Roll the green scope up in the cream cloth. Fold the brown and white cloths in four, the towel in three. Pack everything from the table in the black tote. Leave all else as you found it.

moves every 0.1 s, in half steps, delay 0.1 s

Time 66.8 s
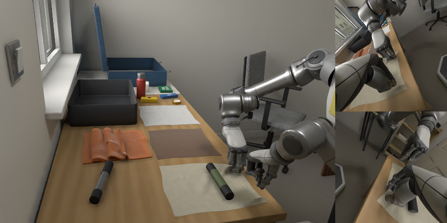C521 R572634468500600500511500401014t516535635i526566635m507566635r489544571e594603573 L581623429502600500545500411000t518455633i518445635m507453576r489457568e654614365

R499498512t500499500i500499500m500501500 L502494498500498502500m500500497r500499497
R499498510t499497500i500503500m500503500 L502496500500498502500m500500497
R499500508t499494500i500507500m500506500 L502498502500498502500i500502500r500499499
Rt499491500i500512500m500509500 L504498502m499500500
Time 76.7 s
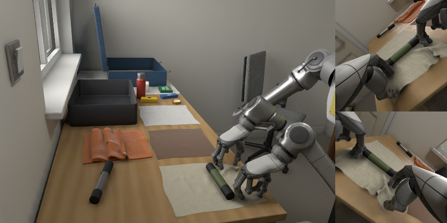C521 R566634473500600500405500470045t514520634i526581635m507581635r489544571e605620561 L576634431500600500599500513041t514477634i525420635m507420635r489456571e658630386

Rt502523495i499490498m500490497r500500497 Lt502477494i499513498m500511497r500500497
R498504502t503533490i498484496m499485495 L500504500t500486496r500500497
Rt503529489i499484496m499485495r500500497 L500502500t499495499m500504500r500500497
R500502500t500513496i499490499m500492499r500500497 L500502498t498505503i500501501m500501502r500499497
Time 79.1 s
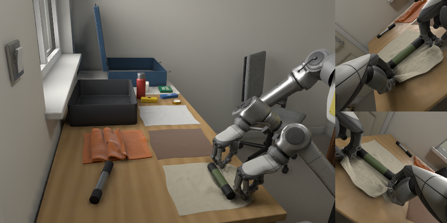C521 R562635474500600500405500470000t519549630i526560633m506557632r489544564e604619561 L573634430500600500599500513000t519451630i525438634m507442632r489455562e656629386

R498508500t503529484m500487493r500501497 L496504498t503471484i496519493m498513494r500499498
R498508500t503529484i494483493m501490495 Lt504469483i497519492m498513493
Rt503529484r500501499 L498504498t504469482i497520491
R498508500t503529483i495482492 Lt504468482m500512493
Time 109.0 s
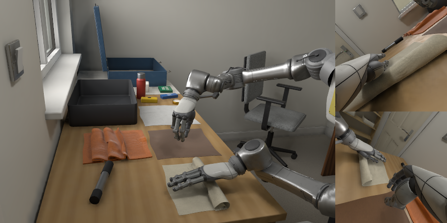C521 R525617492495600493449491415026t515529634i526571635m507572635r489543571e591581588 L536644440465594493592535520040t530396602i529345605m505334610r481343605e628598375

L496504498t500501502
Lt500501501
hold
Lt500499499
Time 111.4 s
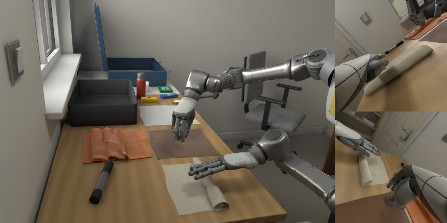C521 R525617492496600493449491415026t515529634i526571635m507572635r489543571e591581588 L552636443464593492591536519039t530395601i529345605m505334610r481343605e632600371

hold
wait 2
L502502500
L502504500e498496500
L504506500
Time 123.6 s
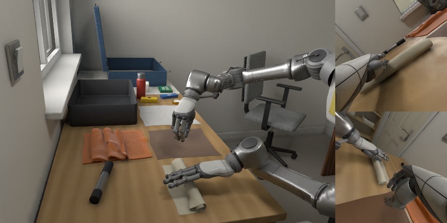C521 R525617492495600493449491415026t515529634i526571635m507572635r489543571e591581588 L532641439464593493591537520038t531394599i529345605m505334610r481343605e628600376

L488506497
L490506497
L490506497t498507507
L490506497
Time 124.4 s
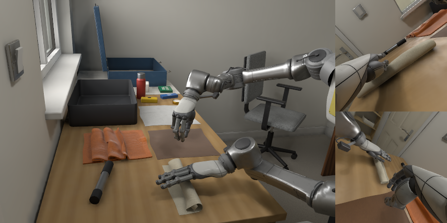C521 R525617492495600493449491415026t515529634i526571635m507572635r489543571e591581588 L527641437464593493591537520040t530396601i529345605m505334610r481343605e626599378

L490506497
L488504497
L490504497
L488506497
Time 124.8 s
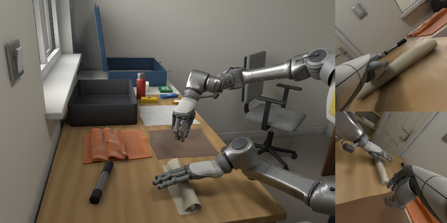C521 R525617492495600493449491415026t515529634i526571635m507572635r489543571e591581588 L524642437464593493591536520041t530397603i529345605m505334610r481343605e625598379

L488506497
L490504497
L490504495
L488504495
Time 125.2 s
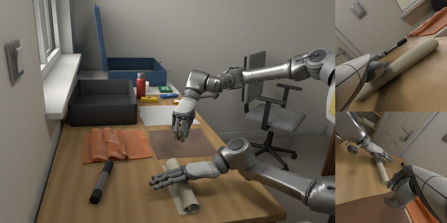C521 R525617492495600493449491415026t515529634i526571635m507572635r489543571e591581588 L522642436464593493591536520042t530398604i529345605m505334610r481343605e624598380

L488506497
L488506497
L490504497t499503503
L490504497t499502503
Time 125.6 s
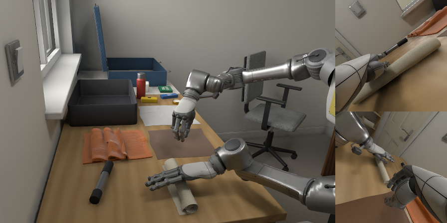C521 R525617492495600493449491415026t515529634i526571635m507572635r489543571e591581588 L519642436465593493591536520043t530399605i529345605m505334610r481343605e624598381

L488506497t500500501
L488506497t500499499
L488502497t500498498
L490504495t500499499
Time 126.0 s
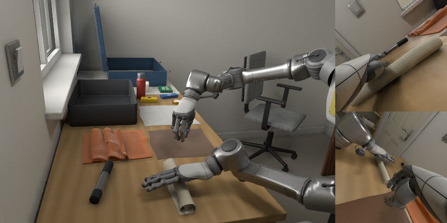C521 R525617492495600493449491415026t515529634i526571635m507572635r489543571e591581588 L516643435465593493591536520041t530397603i529345605m505334610r481343605e622597383

L488504495
L488502495t500500499
L488502497
L490506497t500501501
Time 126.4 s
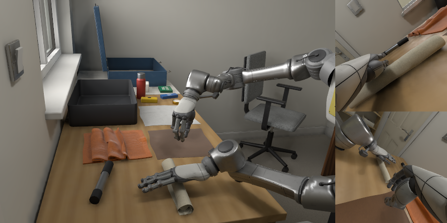C521 R525617492495600493449491415026t515529634i526571635m507572635r489543571e591581588 L514643435465593493591536520039t531395600i529345605m505334610r481343605e622597384

L490508495t500500501
L490508495
L488504497t499502502
L488500497t499502503
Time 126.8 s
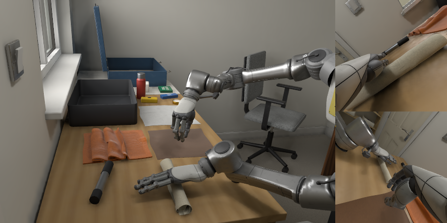C521 R524617492496600493449492415026t515529634i526571635m507572635r489543571e591581588 L511644434465593493591536520038t531394599i529345605m505334610r481343605e621597385

L490502497
L490504495t499503503
L490502497
L490504497
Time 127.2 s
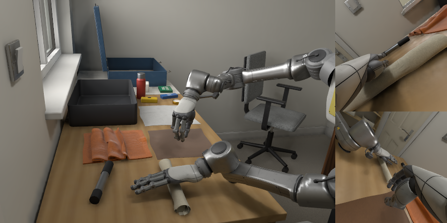C521 R525617492495600493449491415026t515529634i526571635m507572635r489543571e591581588 L508644433465593493591536520039t531395601i529345605m505334610r481343605e620596387

L490506497
L488506497t500501502
L488506495
L490504495
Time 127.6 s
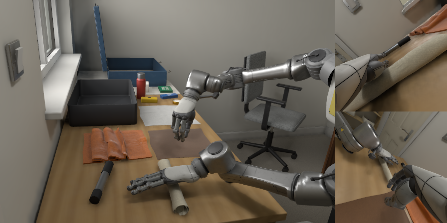C521 R525617492495600493449491415026t515529634i526571635m507572635r489543571e591581588 L506644433465594493591535520040t530396602i529345605m505334610r481343605e618596389

L490500495
L490502497
L492502497
hold
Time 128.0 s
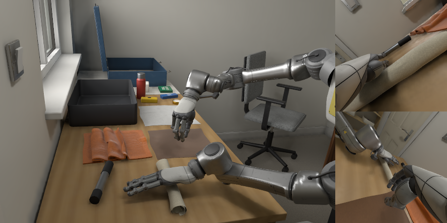C521 R525617492495600493449491415026t515529634i526571635m507572635r489543571e591581588 L503645432465593493591536520040t530396602i529345605m505334610r481343605e618595391

hold
hold
L504488500
L504474500
L508458501500500500500t500500499
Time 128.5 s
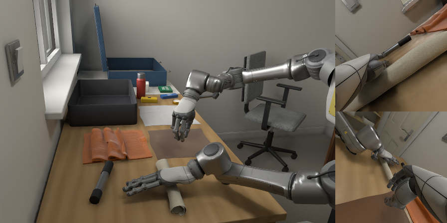C521 R525617492496600493449491415026t515529634i526571635m507572635r489543571e591581588 L503645432465593493591536520040t530396602i529345605m505334610r481343605e617595391

L516448502500500496500t500499499
L524446502501500492500
L532450505501502488500e492466477
L537454508501502486500
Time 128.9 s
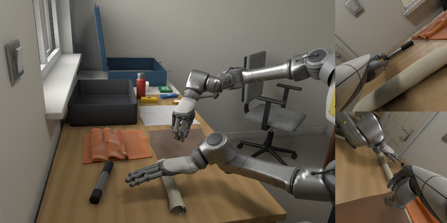C521 R525617492496600493449491415026t515529634i526571635m507572635r489543571e591581588 L506635433467594493592534520040t530396602i529345605m505334610r481343605e617591387

L540456506502502484500
L544460504501502486500
L546460505501500486500
L546462501501500488500
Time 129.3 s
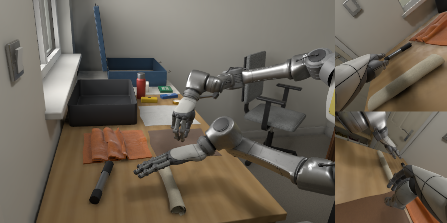C521 R525617492496600493449491415026t515529634i526571635m507572635r489543571e591581588 L514627435476597495595524519040t530395601i529345605m505334610r481343605e617586381

L546462499503502488500
L549464495503502488500e505476472
L549466493501502488500e505474472
L549468491501502488500
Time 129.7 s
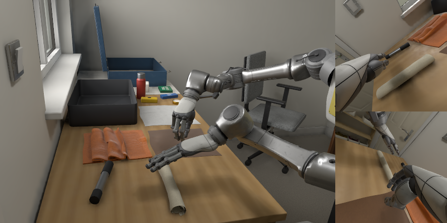C521 R525617492496600493449491415026t515529634i526571635m507572635r489543571e591581588 L525619435485599497597516518040t530395601i529345605m505334610r481343605e618581374

L551470489501502490500
L552472487501502490500
L554476485501502490500
L554478485503502490500
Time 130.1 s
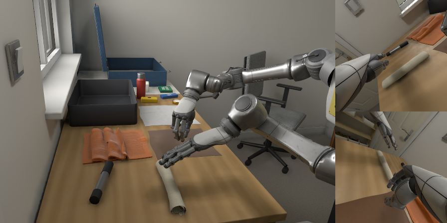C521 R525617492496600493449491415026t515529634i526571635m507572635r489543571e591581588 L534614433490599497598510517040t530395601i529345605m505334610r481343605e621578370

L554480483503500492500
L554482481501500492500e519486470
L554484481501502492500
L548488483
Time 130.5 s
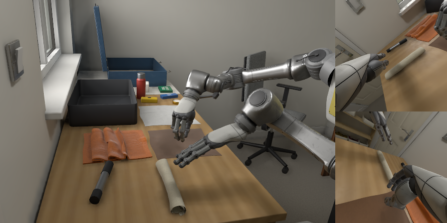C521 R525617492496600493449491415026t515529634i526571635m507572635r489543571e591581588 L545610430495600499599505516040t530395601i529345605m505334610r481343605e625577363

L542490486501502494500
L531494489
L523496490
L515498493500500498500
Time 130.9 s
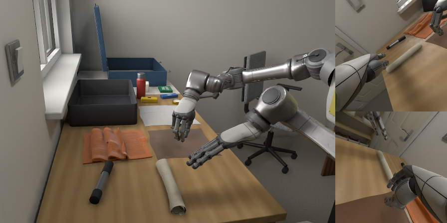C521 R525617492496600493449491415026t515529634i526571635m507572635r489543571e591581588 L553608427499600499599501515040t530395601i529345605m505334610r481343605e629575358

hold
hold
hold
hold
L502498500
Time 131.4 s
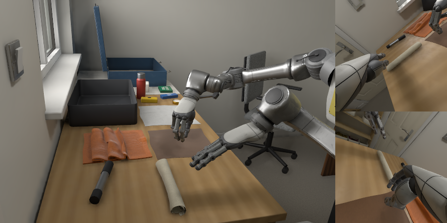C521 R525617492496600493449491415026t515529634i526571635m507572635r489543571e591581588 L555608426500600499599500515040t530395601i529345605m505334610r481343605e630575357

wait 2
Lt499503503i500502502
Lt495522519i499511511m500507507r501510509
Lt487558534i498523520m501524518r502548525
Lt482592529i498532523m502541522r506595506
Lt484589512i498530518m501541516r508596458
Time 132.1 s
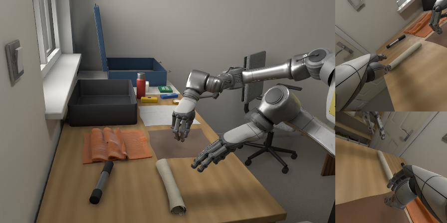C521 R525617492496600493449491415026t515529634i526571635m507572635r489543571e591581588 L555608426500600499599500515053t525420622i528357617m505345620r482362620e630575357

L502498500r506556447
Lt496526495m500512501
Lm500504500r500502491
Lr500500494
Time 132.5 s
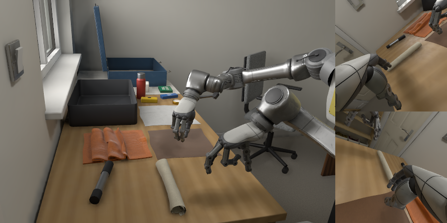C521 R525617492496600493449492415026t515529634i526571635m507572635r489543571e591581588 L555608426500600499599500515104t509507634i526387634m506386635r490457578e630575357

Lr500499495 B500497500
B501490500
B503478500
B504466500
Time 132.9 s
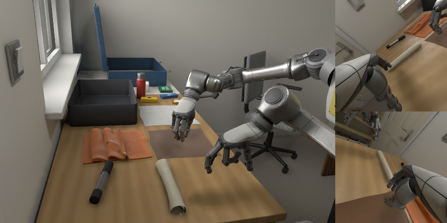C521 R524617493495600493449492415026t515529634i526571635m507572635r489543571e590581590 L554608427500600500599500515104t509510633i526387635m506387635r489457572e629575359

L499500508 B505455500
B506446500
B507439499
B507434499
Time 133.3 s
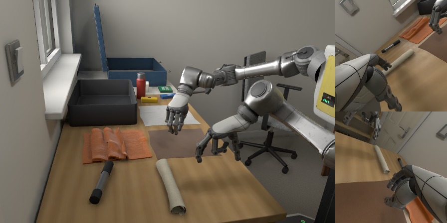C521 R518617510495600493449492415026t515529634i526571635m507572635r489543571e584581606 L548608444500600499599500515104t509510633i526387635m506387635r489456572e623575375

B508432500
B508432500
B507434499
L502498498 B507438499
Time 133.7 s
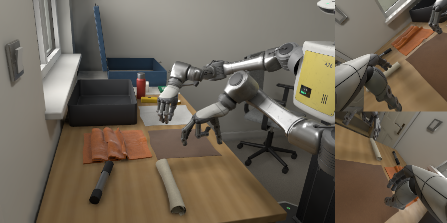C521 R508617536495600493449491415026t515529634i526571635m507572635r489543571e574581632 L538608470500600499599500515104t509510633i526387635m506387635r489456572e613575401

B506444500
B505453500
B504463500
B503475500
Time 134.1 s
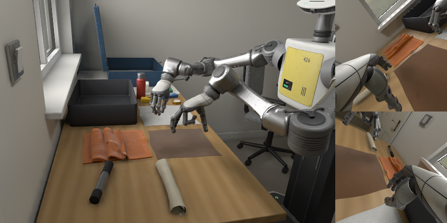C521 R499618559496600493448491415026t515529634i526571635m507572635r489543571e566581654 L529608493500600499599500514104t509510633i526387635m506387635r489456572e604575423

B502487500
hold
hold
hold
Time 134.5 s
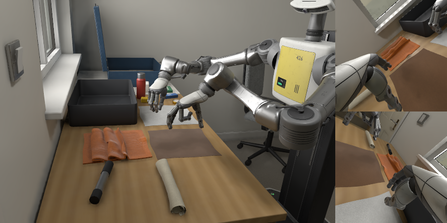C521 R497617565496600493448491415026t515529634i526571635m507572635r489543571e563581660 L527608499500600499599500514104t509510633i526387635m506387635r489456572e602575430

hold
R502498502i500501500m500501500 L502498502t500498501i500502501m500501500
R506498497500504500500 L504502498t500497501i500504501m500504500
R511498491502508498500t500499500i500502500m500501500 L506508497t500491502i500505502m500504501r500500499
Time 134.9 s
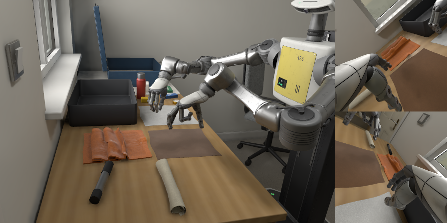C521 R497617565496600493448491415027t515529634i526572635m507572635r489543571e563581660 L527608499500600499599500514104t509510633i526387635m506387635r489456572e601575430

R517498488504512498500m500501500 L507512495500498500500t500501500i500499500m500501500r499500500
R520496484504516498500t500498500m500501500 L507514495t500500499i500499499m500503500r499500500
R522498484502518496500i500501500m500501500 L509516495500498500500t500498499i500504499m500504499r500500501
R522498484502518496500i500501500m500501500 L509516495500498500500t501495500i500508499m500506500r501500500
